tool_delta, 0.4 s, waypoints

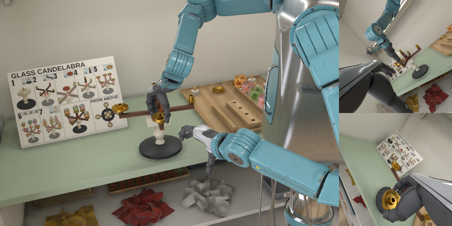R -74 567 1152, 0 100 0, -58 0 82, 53, tips 15 12 125, 24 80 125, 6 80 125. L 30 590 949, -31 84 44, 49 54 -68, 96, tips 15 12 123, 21 -106 124, 4 -106 125. Base. Camera 763, -3 44 90, 100 8 0

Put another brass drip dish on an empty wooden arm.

R500500506500500500501t500499500i500501500m500501500 L500500500
